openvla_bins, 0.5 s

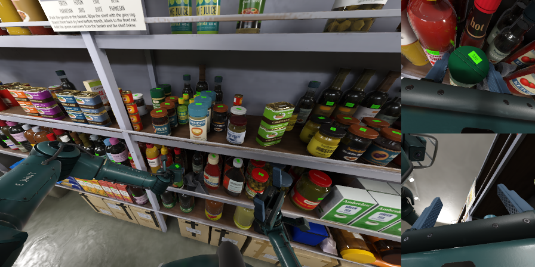R 183 143 360, -28 -83 -49, 67 -53 52, 105. L -133 192 714, 9 1 100, 99 5 -9, 66. Base. Head 10 35. Camera 1438, 0 -82 -57

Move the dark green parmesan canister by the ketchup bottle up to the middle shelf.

128 128 128 128 128 128 244 127 114 112 128 128 128 131 128 128 128 128 128
